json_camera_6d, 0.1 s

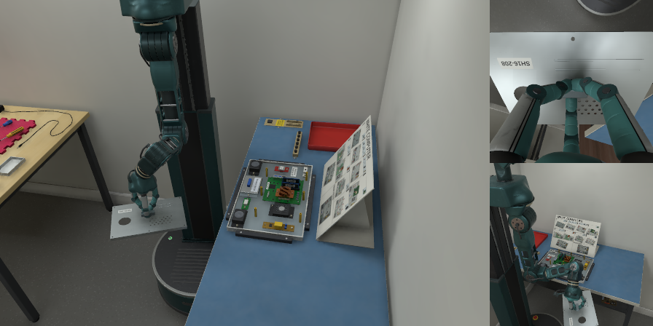R -341 163 1350, 0 86 51, 96 14 -24, 8, tips 0 -5 152, 6 3 152, -21 12 152. Base. Camera 1043, -5 -79 -62
{"arm": {"position": [-0.341, 0.163, 1.350], "rotation": [0.278, -0.487, 0.828, 0.961, 0.139, -0.240], "gripper": 0.008, "thumb": [0.000, -0.005, 0.152], "index": [0.006, 0.003, 0.152], "middle": [-0.021, 0.012, 0.152]}, "base": [0.000, 0.000, 0.000]}

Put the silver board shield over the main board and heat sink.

{"arm": {"position": [-0.341, 0.164, 1.349], "rotation": [0.274, -0.488, 0.829, 0.962, 0.137, -0.237], "gripper": 0.009, "thumb": [0.000, 0.014, 0.140], "index": [-0.016, -0.009, 0.134], "middle": [0.004, -0.002, 0.138]}, "base": [-0.007, 0.000, -0.017]}
